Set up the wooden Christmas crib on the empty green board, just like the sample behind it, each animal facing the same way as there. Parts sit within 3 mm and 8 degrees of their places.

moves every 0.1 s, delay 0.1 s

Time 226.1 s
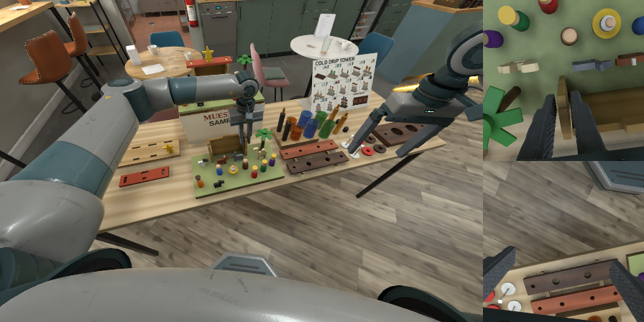C553 R599594326500600500401500511128e658549269 L504633377501600500403501474021e424562346

L485440499500494500500
L468447498500488500500
L450468497500482500500
L437488496500478500540
L431506496499476500540
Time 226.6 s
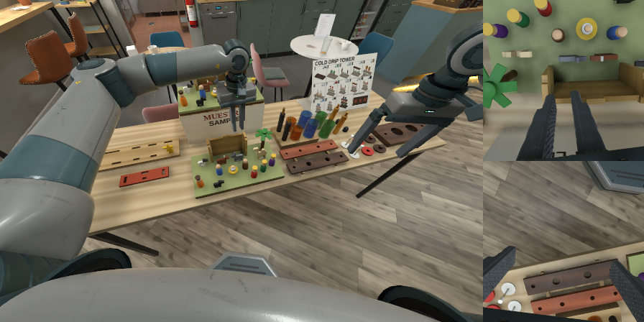C553 R598594326500600500401500511128e658549269 L491616377501600501409501459025e411553344

L429515496499475500540
L429520496499475500519
L430521496500475500500
L429521495500475500500
L429521495500475500500
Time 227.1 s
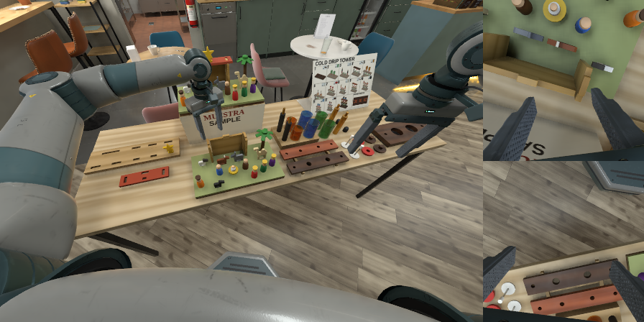C553 R599594326500600500401500511128e658549269 L463623375501600501429501430075e387557333

L429522493499475501500e451507467
L430522491499475501500
L431522488499475501500
L432522486500475500500
L433521482500474500500
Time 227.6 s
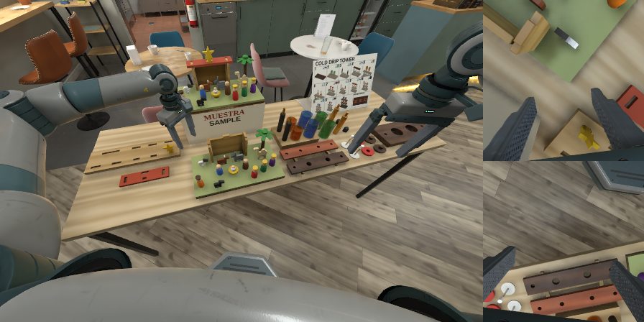C553 R599594326500600500401500511128e658549269 L435632372500600500458500409075e368560319

L434522478500474500500
L436522472500475500500
L438522468500475501500
L440521464500475501500
L443522461500475500500
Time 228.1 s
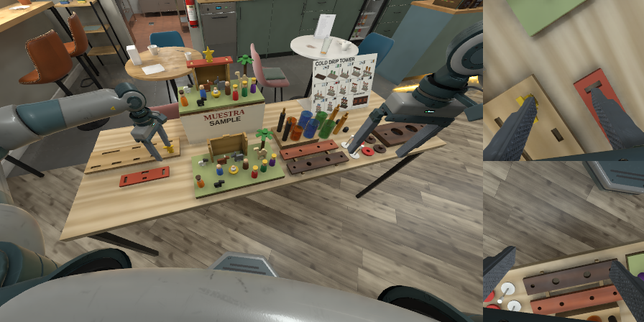C553 R599594326500600500401500511128e658549269 L409642362500600500493500400075e351562299

L446524460500476500500
L451526463500477500500
L462526470500481500500
L474525479500486500500
L486518488500492500500
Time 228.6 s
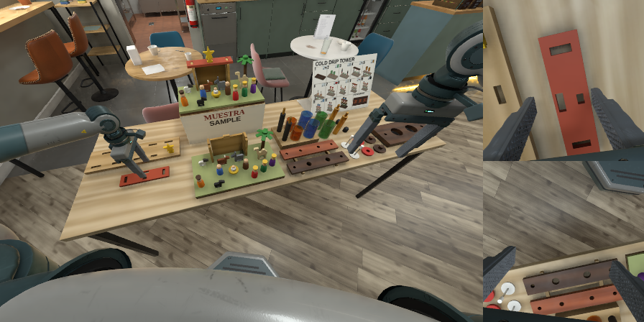C553 R599594326500600500401500511128e659549270 L391652348500600501522500403075e342562282

hold
hold
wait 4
L501499499
L502499499
hold
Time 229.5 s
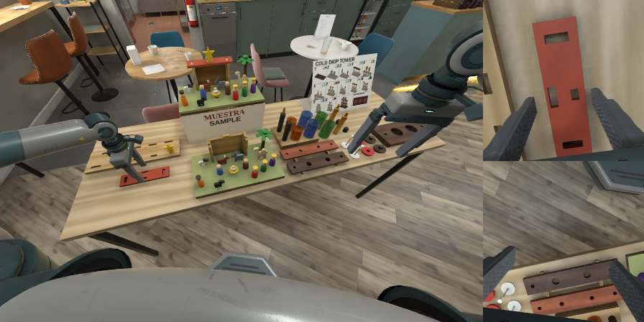C553 R599594326500600500401500511128e658549270 L389655347500600500525500403075e342563280

hold
hold
L500506498
L500513497499500501500
L500518497e503503507
L500516498
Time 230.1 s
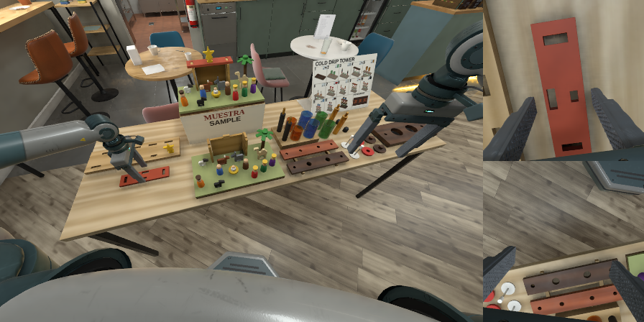C553 R599594326500600500401500511128e658549270 L389657347500600500525500403075e342564281

L500511499
hold
hold
hold
hold
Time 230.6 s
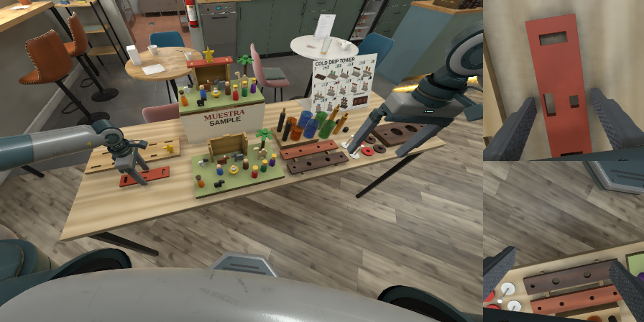C553 R599594326500600500401500511128e658549270 L389661346499600499525500403075e342564282

L500499499500500500460
L500499499500500500460
L500499499500500500460
L500499499500500500490
L500492499500500500490
L500478499500500500490
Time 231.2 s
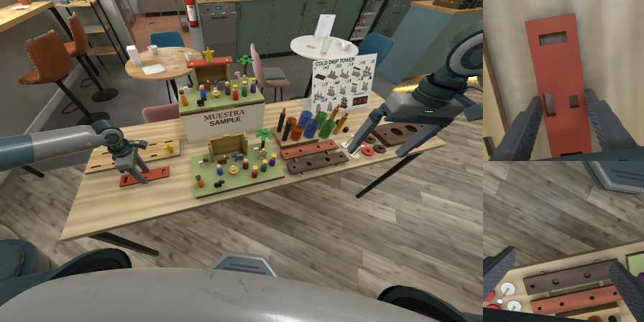C553 R599594326500600500401500511128e658549270 L389661346499600499525499403057e342564282

L501461500
L501445499
L507437501
L518435504500500500500
L532442509
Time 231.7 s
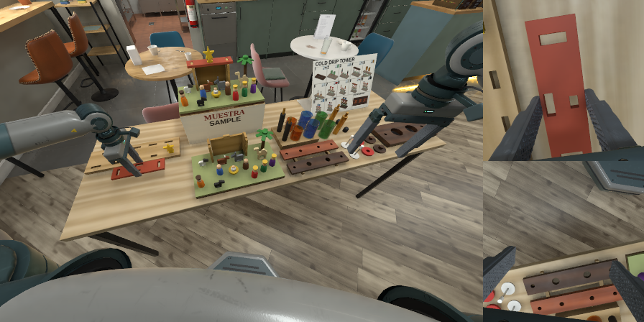C553 R599594326500600500401500511128e659549270 L391641347500600500526500403057e341559280

L547454513
L558467516e523498548
L565478518e529497555
L568483519e534500557
L569486519e539500558
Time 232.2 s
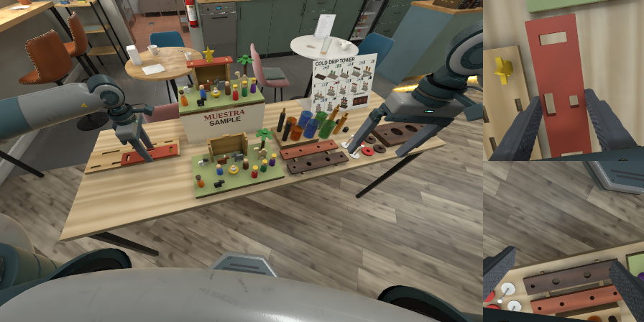C553 R599594326500600500401500511128e658549270 L413627354499600500526500403057e350557298

L569487519
L569488519
L569488519
L569487519501500499500
L569488519
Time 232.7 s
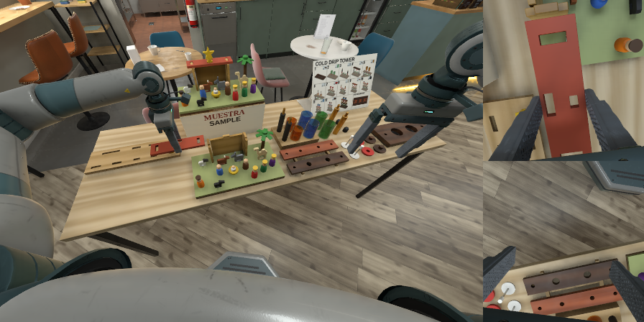C553 R599595326500600500401500511128e658549269 L441623362499600499526500403057e368558319

L569488519e556494544
L569488518e558493541
L568488519
L567492518
L563498517
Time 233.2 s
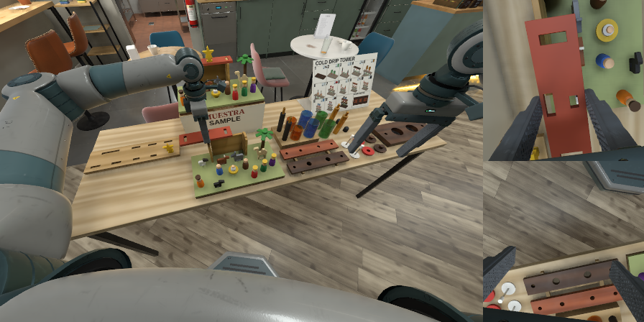C553 R599594326500600500401500511128e658548269 L469618370499600499526500403057e391555336

L552506514
L536514510
L519516505
L508511502
L502505500
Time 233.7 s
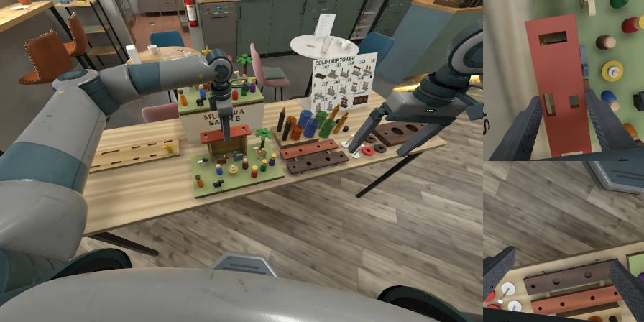C553 R599594326500600500401500511128e658548269 L483622374500600500526500403057e405558341

hold
hold
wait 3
L498499499
L497499498
hold
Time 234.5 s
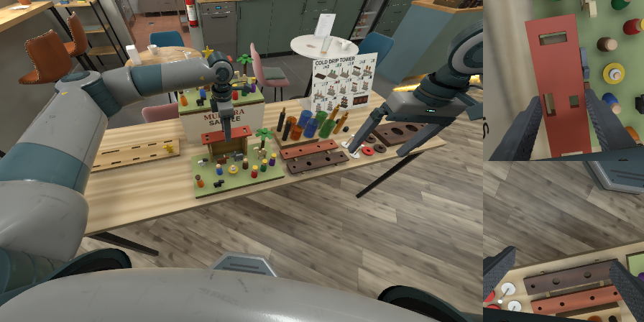C553 R599594326500600500401500511128e658548269 L484623374500600500526500403057e405558341

hold
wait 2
L500500499
L500502499500499501500
L500504499
L500506499
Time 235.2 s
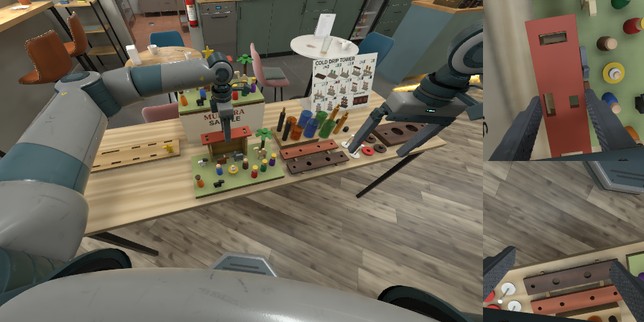C553 R599594326500600500401500511128e658548269 L484624374499600500526500403057e405558342

L499506499
L499506499
L499506499
L499506499
L499506499
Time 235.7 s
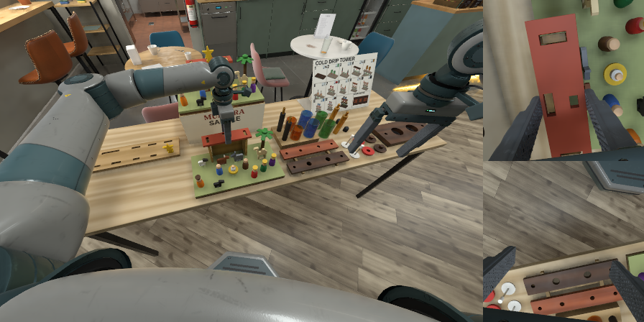C553 R599594326500600500401500511128e658548269 L484627374499600500526500404057e405560342

hold
hold
hold
L499500499500500500514
L499500499500500500512
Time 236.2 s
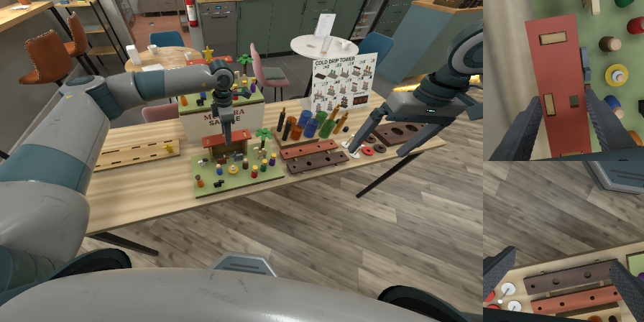C553 R599594326500600500401500511128e658548269 L484628374499600500526500404059e405561341

hold
hold
L499498499
L497489499
L494475499
L478470499
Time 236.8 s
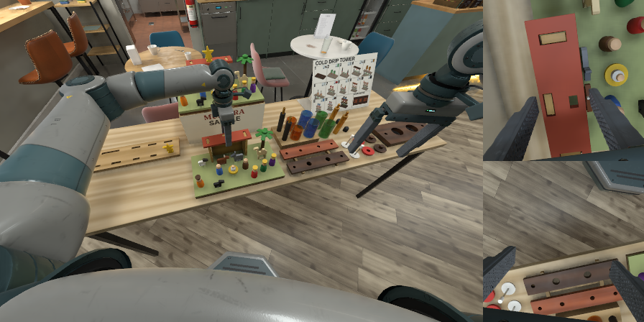C553 R599594326500600500401500511128e658548269 L483626374499600500526500404069e405559341

L458472499500500500460
L440486499500500500460
L429500499499500499465
L426511499
L426516499e448506468
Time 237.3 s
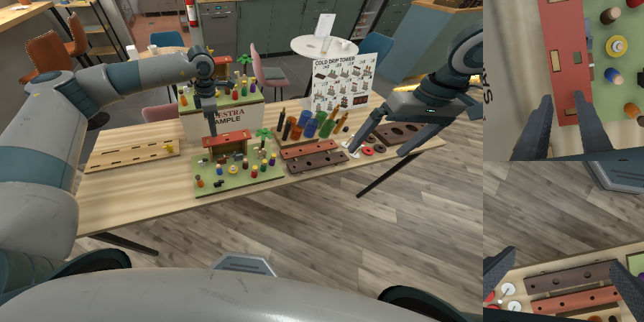C553 R599594326500600500401500511128e658548269 L464620374500600500526500404027e387557333

L427518499500501500500e452505467
L427519500
L427520501
L427520503
L430519508
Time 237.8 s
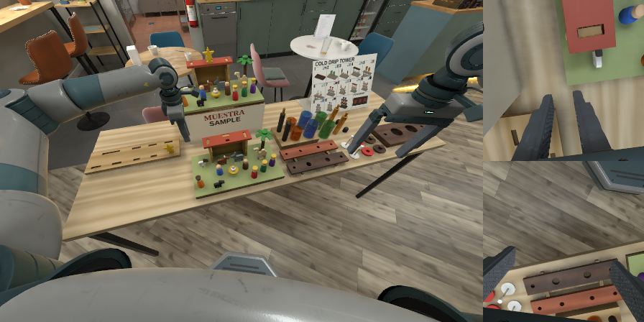C553 R599595326500600500401500511128e658549269 L435628374500600500525500403027e368560319

L434519514
L447519515
L462520513
L478515508
L490509504
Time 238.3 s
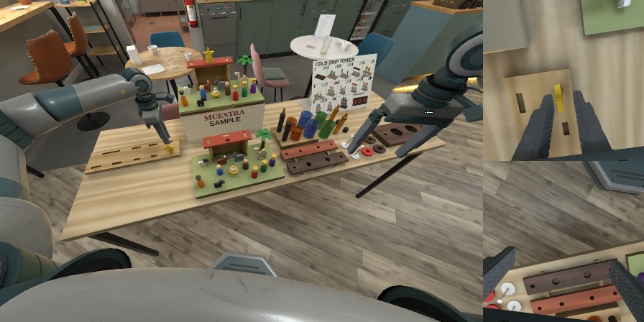C553 R599595326500600500401500511128e659549269 L413637380500600499525499403027e361563312

hold
L499500499
hold
hold
hold
hold
